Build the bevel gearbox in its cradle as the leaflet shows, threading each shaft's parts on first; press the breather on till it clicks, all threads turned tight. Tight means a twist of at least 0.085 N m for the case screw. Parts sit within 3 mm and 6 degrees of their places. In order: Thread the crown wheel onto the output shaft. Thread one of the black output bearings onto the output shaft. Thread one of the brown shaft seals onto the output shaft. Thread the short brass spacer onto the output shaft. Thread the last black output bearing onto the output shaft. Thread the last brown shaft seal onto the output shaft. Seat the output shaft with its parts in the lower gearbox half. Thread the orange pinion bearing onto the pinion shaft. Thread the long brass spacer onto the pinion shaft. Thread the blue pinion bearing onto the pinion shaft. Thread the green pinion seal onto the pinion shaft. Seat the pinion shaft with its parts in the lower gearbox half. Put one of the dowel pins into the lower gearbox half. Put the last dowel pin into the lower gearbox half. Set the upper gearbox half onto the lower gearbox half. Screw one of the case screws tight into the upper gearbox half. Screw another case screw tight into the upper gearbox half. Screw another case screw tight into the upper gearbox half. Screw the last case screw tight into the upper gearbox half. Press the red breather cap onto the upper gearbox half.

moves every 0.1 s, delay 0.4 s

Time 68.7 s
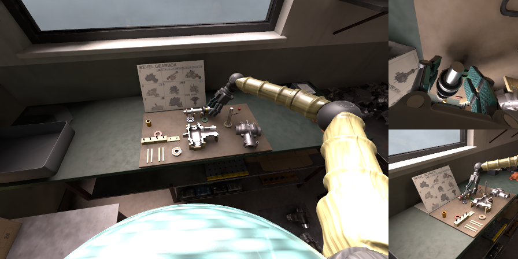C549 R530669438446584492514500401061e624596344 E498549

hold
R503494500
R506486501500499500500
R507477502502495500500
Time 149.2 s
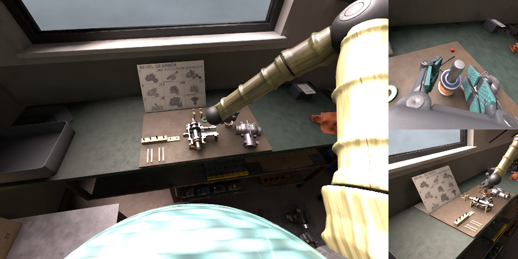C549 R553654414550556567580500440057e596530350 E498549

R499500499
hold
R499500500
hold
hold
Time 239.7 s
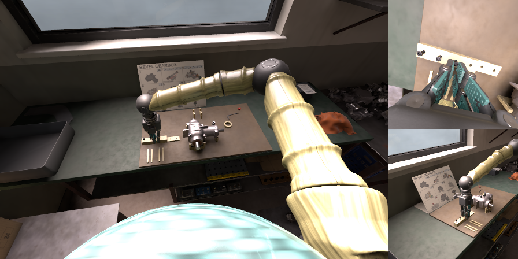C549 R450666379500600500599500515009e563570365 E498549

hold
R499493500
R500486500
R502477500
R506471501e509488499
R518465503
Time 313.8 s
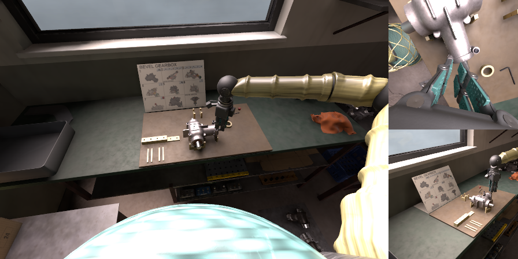C549 R537649388500600501547499588016e641565333 E498549

R532514546501474500500
R532515546501474500507
R532514546501474500500
R532513545501474500500
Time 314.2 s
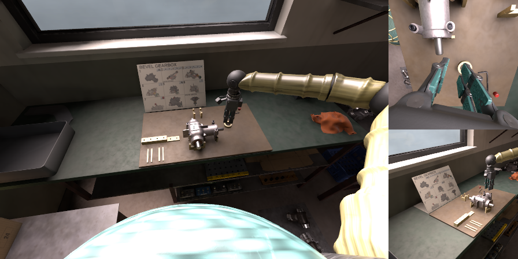C549 R551654406500600500511500599033e641569333 E498549

R532514545501474500500
R531513544502475500500
R524511536502480500500
R517507526501485499500
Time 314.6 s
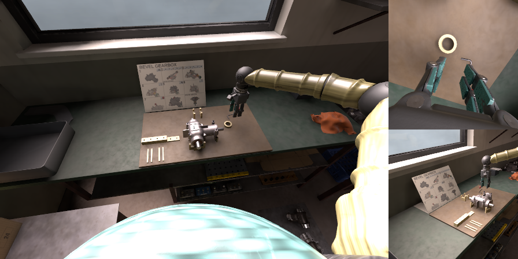C549 R565660427499600499472501596043e638572335 E498549

R508503513501492499500
hold
hold
R500499500
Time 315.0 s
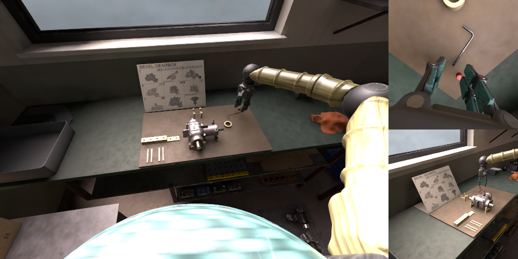C549 R578666444499600499442500581043e632577340 E498549

R500500501500499500506
R501501503500496500500
R502503504501493499511
R503508506501490499500e497507501
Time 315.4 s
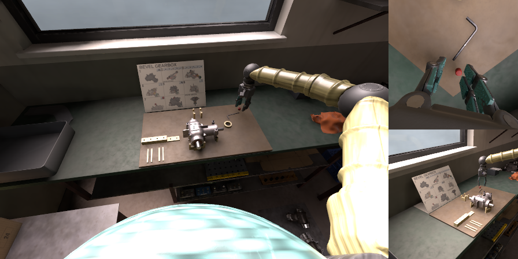C549 R579666446500600500438500578043e630578342 E498549

R504513506501489500500e496512503
R502517504501492500500
R500517501
R499509500
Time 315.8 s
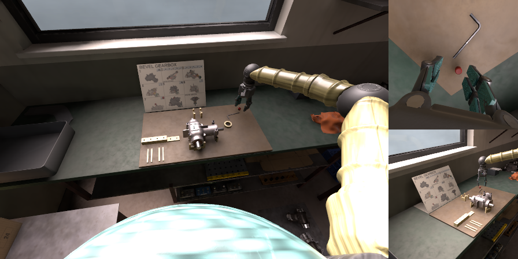C549 R580668447500600500432500573055e629579342 E498549

R500502500
hold
R500500499500500500477
hold
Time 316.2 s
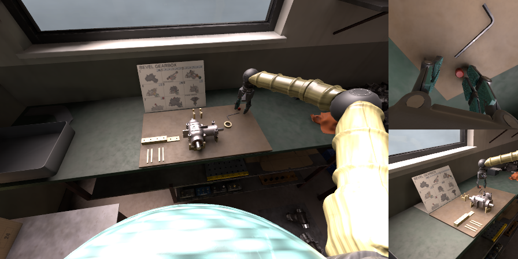C549 R581675449500600501425500567055e628584343 E498549

hold
hold
R499500500500500500490
hold
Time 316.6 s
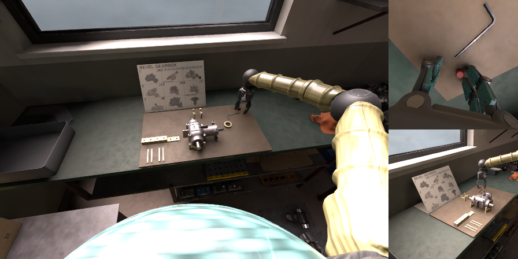C549 R581675449500600501425499567049e628584343 E498549

hold
hold
R500499499500500500486
hold
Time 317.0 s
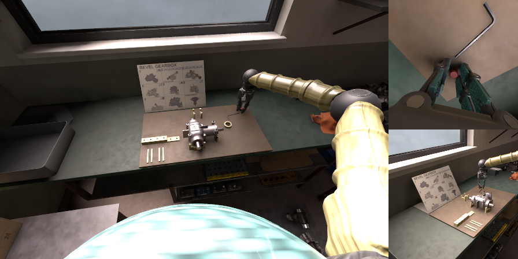C549 R581675449500600501425499567022e628584343 E498549

hold
hold
hold
hold
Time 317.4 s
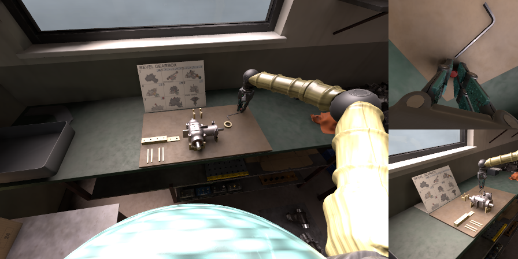C549 R581675449500600501425499567014e628584343 E498549

R499492500
R497483499500501500500
R489472492500505500500
R478465483500509500500
R470461477499512500500
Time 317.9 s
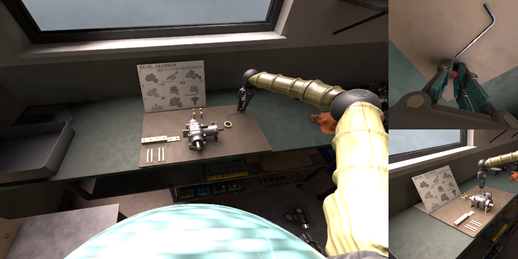C549 R581675449500600501425499567014e628584343 E498549

R465460473499514500500
R462463471499515500500
R460467469499515500500e502485498
R457474467498515500500
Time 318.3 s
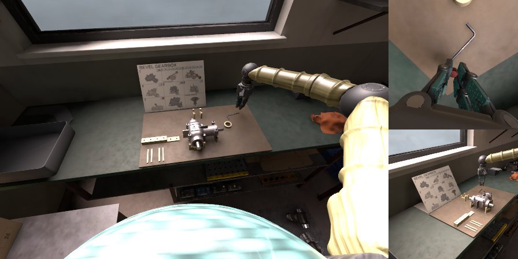C549 R575663444500600502432499573013e631578341 E498549

R455480466498515500500
R453488464499515500500
R451494463499516501500
R451498463499516501500
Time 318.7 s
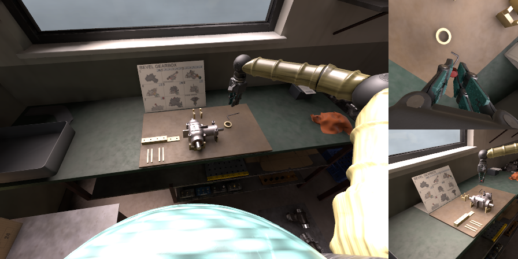C549 R558647431501600502450499587013e633569339 E498549

R451500463499515500500e485500510
R451500462499515500500
R452500463499515500500
R452500463499515501500
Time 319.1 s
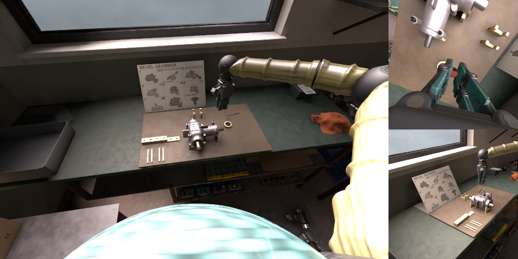C549 R537643415500600501472499596013e630564341 E498549

R453500464500515501500
R462499471500512500500
R473499479499508500500e485501508
R486500489499504501500
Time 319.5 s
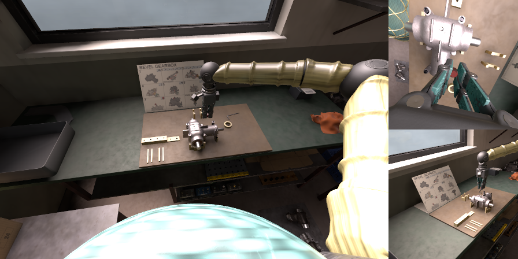C549 R516643399501600500495500600013e622562346 E498549

hold
hold
R500503501
R500507501
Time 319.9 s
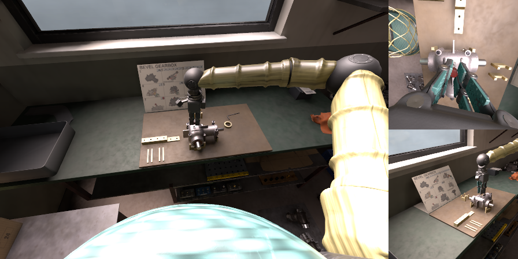C549 R501643387500600500511500599013e613561351 E498549

R500510501
R500510500
R500508500
R500507500
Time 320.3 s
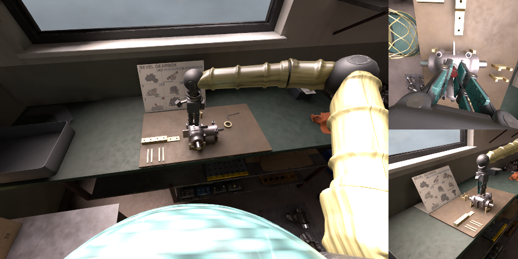C549 R501644388500600500511500599013e613562351 E498549

R500506500
R500504500
R500503500
hold
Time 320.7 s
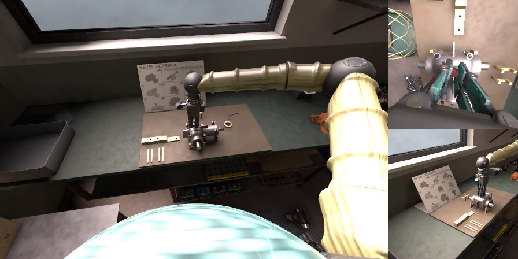C549 R501648388500600500511500599013e613564351 E498549

hold
R500506500
R500508500
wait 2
R501504500
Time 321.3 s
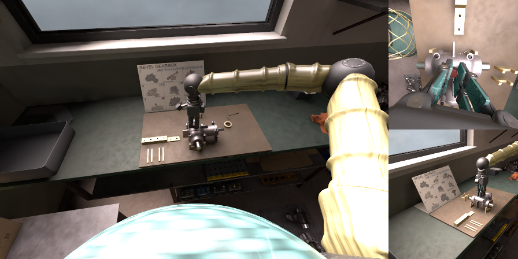C549 R501648388499600500511500599013e613564352 E498549

R501501500
R500498500
R500496500
hold
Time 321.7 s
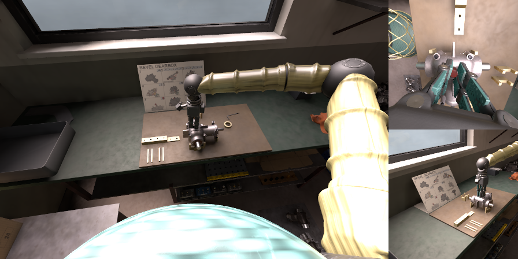C549 R501649388499600500511500599013e612565352 E498549

hold
hold
R500498500
hold
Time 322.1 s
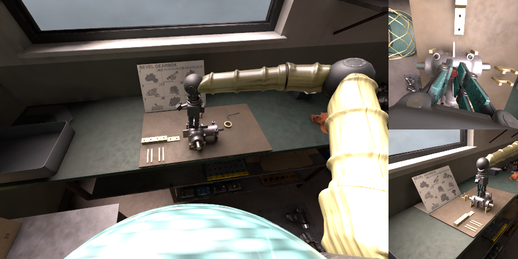C549 R501648388499600500511500599013e613564351 E498549

R500499500500500499516
hold
R500500500
hold
R499499500
R500492499
R502482498500500500506
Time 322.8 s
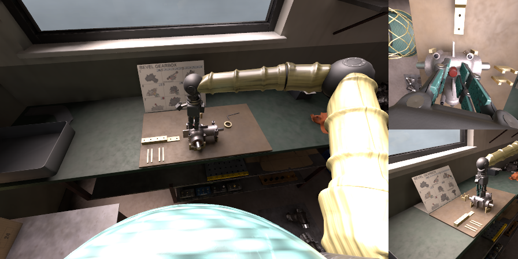C549 R501648388500600500511500599029e612564351 E498549

R511471494
R522462489500500500519e524483485
R532458484e535484478
R537459481500501500503
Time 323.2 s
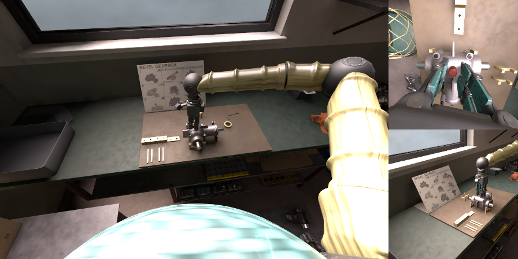C549 R501647388500600500511500599030e612563351 E498549

R531467483
R522476488
R511488494
hold
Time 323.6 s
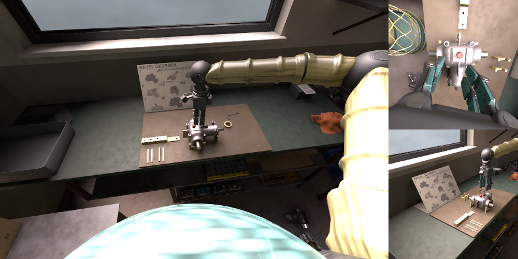C549 R510632383500600500511500599049e622556345 E498549

hold
hold
hold
hold
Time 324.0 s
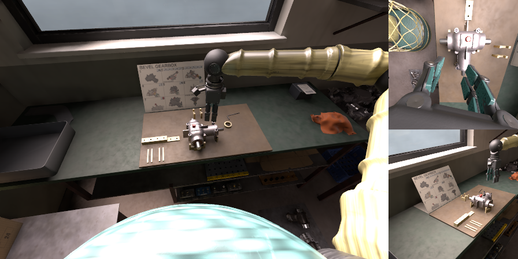C549 R520621378499600501512499599050e633551337 E498549

hold
hold
hold
hold
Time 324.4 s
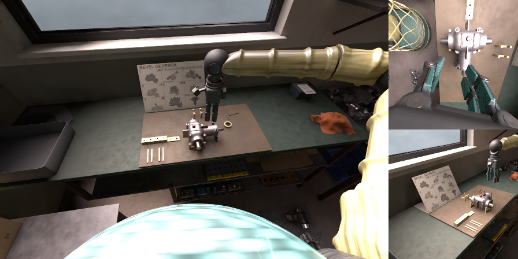C549 R520621378500600500512500599050e633551337 E498549

hold
hold
hold
hold
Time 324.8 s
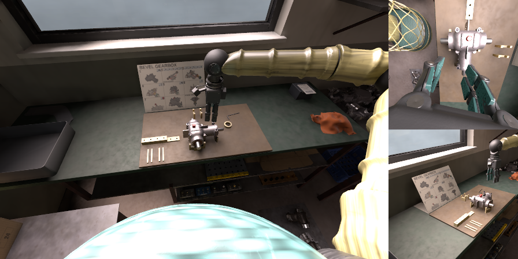C549 R520621378500600500512500599050e632551337 E498549

hold
hold
hold
hold
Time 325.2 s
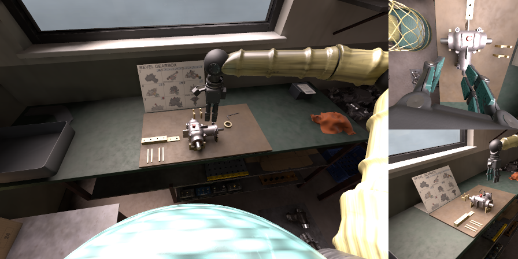C549 R520621378500600500512500599050e632551337 E498549

done
